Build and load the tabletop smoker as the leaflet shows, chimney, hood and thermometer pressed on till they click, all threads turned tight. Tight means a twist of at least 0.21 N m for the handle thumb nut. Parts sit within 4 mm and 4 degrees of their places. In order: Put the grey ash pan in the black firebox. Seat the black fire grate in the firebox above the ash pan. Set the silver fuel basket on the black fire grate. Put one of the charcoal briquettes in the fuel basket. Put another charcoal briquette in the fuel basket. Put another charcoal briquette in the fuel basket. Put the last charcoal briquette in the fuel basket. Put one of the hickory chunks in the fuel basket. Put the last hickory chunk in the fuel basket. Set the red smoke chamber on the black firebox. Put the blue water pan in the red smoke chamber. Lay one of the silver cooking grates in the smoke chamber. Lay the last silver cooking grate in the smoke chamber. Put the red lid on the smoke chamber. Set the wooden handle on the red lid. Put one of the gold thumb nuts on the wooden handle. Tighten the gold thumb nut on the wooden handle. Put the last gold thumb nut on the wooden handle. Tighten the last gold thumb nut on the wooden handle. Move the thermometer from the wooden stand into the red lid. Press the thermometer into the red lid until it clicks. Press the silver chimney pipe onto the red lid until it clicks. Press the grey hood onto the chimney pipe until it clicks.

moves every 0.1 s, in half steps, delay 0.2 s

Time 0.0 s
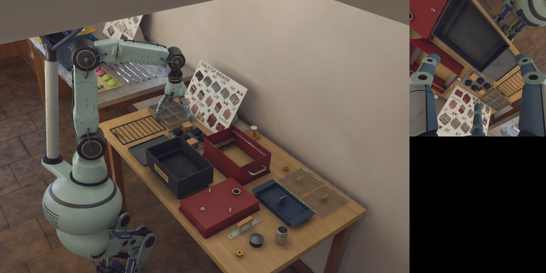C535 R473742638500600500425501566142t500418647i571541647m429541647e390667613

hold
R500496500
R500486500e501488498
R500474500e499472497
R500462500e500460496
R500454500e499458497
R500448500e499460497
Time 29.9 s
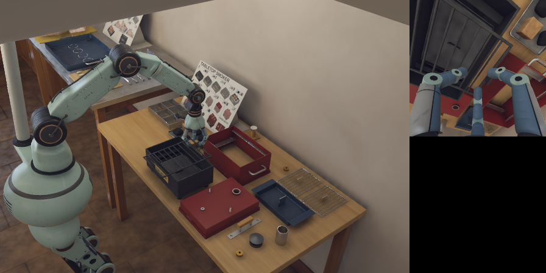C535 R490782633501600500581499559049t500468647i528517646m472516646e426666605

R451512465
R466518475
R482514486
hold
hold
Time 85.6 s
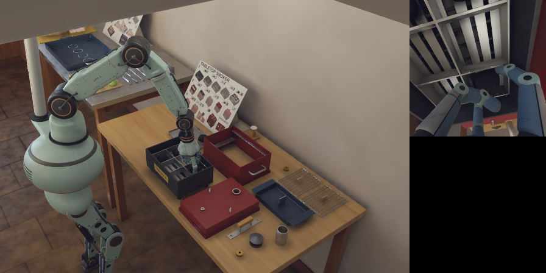C535 R489802614509599496599490487061t500528602i538523647m464522647e437666621

hold
R502482501
R502456501
R502424508501494503500i498498500m502497499
R504402518499484502500
R506420531499476502500i498498500m503497499
R504464522m501499500
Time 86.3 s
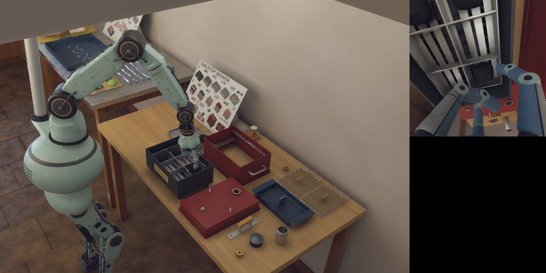C535 R490787616509599496599490492061t500528602i538522647m462522647e429657622

hold
hold
Rm499500500
hold
R502492510500494500500
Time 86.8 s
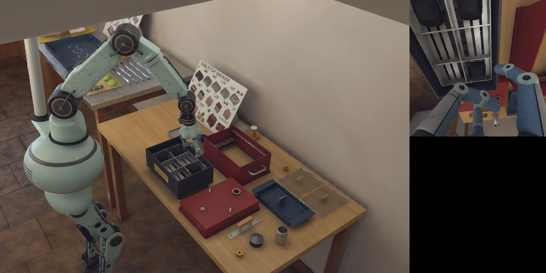C535 R491783619509600497600491499060t500528602i537522647m463521647e427655623

R504482522499484502500
R505478530497478501500
R506478531497476501500
R510488549498462504500
R516500572497444505500
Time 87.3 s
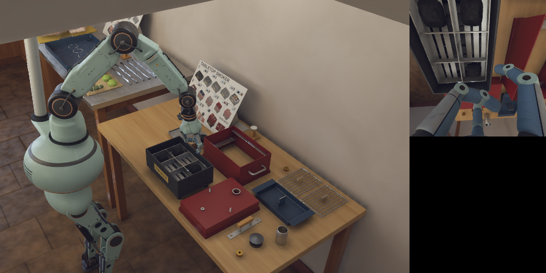C535 R491778624508600497599492513060t500528602i537522647m463521647e425654626

R519512587497432505500
R521516593497428505500
R520516590498430504500
R520516590498430504500
R519516587498430504500
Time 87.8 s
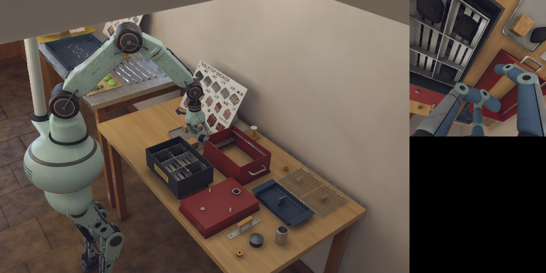C535 R496781647505600497573498568060t500528602i537522647m463521647e429660637

R518518589500430504500
R520518590500430504500
R521516588501430503500
R519516587501432503500
R518518589501430503500
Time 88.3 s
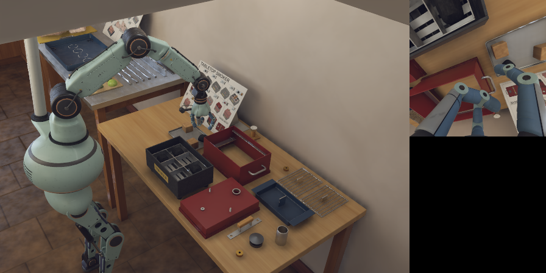C535 R501785671502600498516501599060t500528602i537522647m463521647e434670649

R518540585501434503500
R517566575502442501500
R512576550502462501500
R506570523502482501500
R502546505503494499500
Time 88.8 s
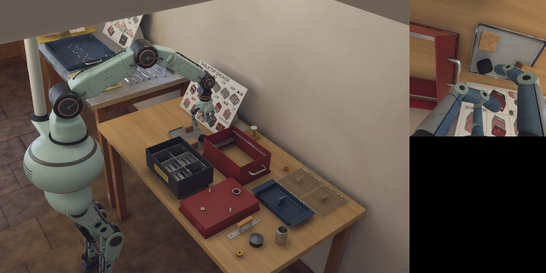C535 R505798692500600499462501592060t500528602i537522647m462521647e439689660

R500520500
hold
hold
R501522498
R501544498
